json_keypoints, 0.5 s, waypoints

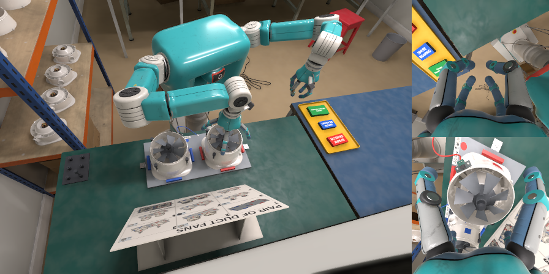R 444 -167 142, -1 0 -100, 71 -70 -1, 126, tips 0 -85 116, 85 0 115, 0 85 116, -85 0 115. L 453 196 180, 0 -1 -100, -6 -100 1, 31, tips 0 22 123, 22 0 123, 0 -22 123, -22 0 123. Base. Camera 724 -495 764, -41 35 -84, 56 83 6
{"right": {"points": [444.9, -168.0, 261.8, 392.2, -116.1, 142.3, 496.1, -218.9, 141.2], "thumb": [0.0, -84.9, 115.6], "index": [85.4, 0.0, 115.5], "middle": [0.0, 85.4, 115.5], "ring": [-85.3, 0.0, 115.3]}, "left": {"points": [452.3, 196.7, 299.7, 450.9, 170.3, 180.0, 454.1, 221.0, 179.5], "thumb": [0.0, 22.5, 123.0], "index": [21.9, 0.0, 122.7], "middle": [0.0, -21.8, 123.2], "ring": [-21.9, 0.0, 122.9]}, "base": [0.0, 0.0, 0.000]}

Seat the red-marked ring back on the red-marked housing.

{"right": {"points": [444.9, -167.7, 261.2, 372.6, -154.1, 141.5, 516.3, -180.3, 140.9], "thumb": [0.0, -84.8, 114.9], "index": [85.5, 0.0, 115.4], "middle": [0.0, 85.0, 115.0], "ring": [-84.6, 0.0, 114.8]}, "left": {"points": [452.2, 196.7, 299.8, 450.8, 170.2, 180.0, 454.0, 221.2, 179.6], "thumb": [0.0, 22.7, 122.2], "index": [22.7, 0.0, 122.5], "middle": [0.0, -21.9, 122.6], "ring": [-22.0, 0.0, 122.6]}}
